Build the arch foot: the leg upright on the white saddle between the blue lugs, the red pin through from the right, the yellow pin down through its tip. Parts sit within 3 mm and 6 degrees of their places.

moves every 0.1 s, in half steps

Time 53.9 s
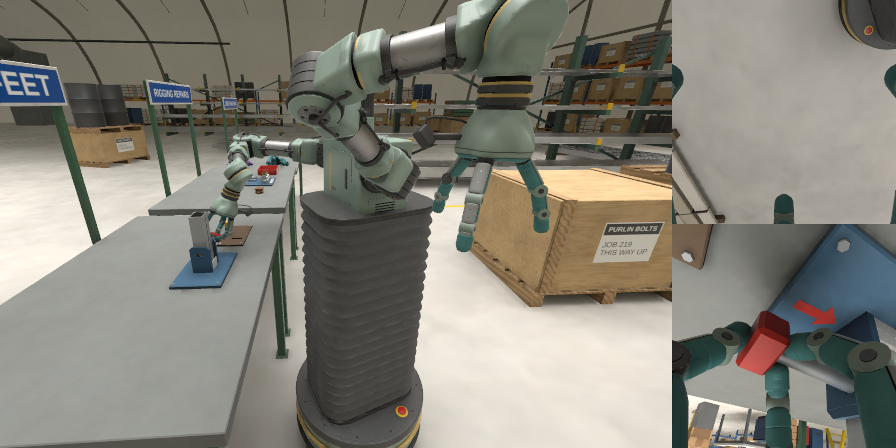C522 R395610498459590484511487401024t500465648i513500642m488500642e409541574 L551539351500600500458500591142t500582647i571459647m429459647e494496386

hold
hold
hold
R503498495
hold
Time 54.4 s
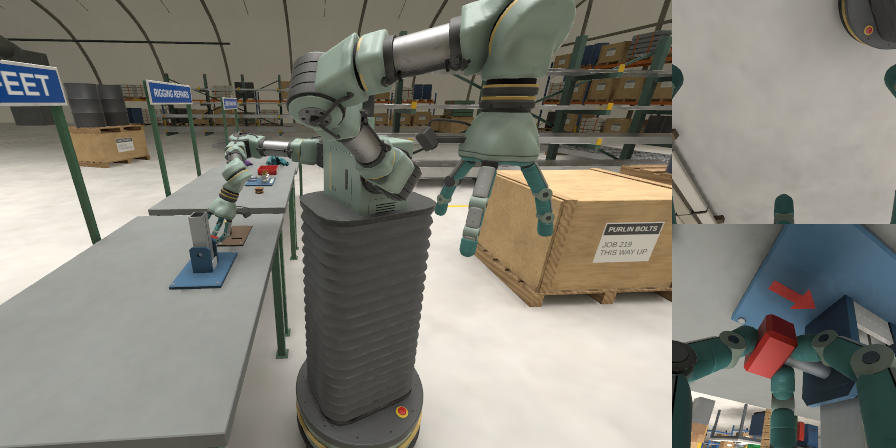C522 R395609491458589482514486402021t500472647i513506643m488506643e408541569 L552540350500600500458500591142t500582647i571459647m429459647e495496385

R503496493
R505494493
R505492495
hold
R505492495496498501500
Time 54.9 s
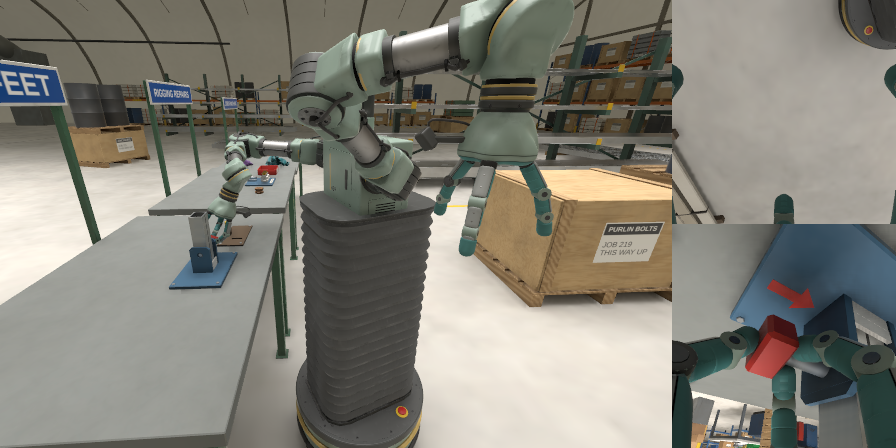C522 R395609491458589482514486402021t500473647i513507644m488507643e408541569 L552540350500600500458500591142t500582647i571459647m429459647e495496386

hold
hold
Ri474484479
hold
hold
